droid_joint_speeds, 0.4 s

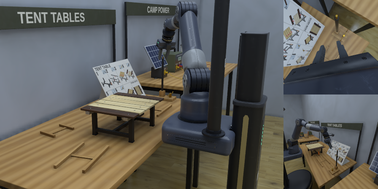R joints 55 41 56 7 60 -16, 445 -503 302, 31 -25 -92, -66 -75 -1, 38. Torso joints 469. Base. Camera -316 1261 563, 44 -86 -26, -89 -46 0

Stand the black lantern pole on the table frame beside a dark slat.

[0.08, 0.42, -0.64, -0.05, 0.20, 0.10, 0.65, 0.000, 0.000, 0.000, 0.000]
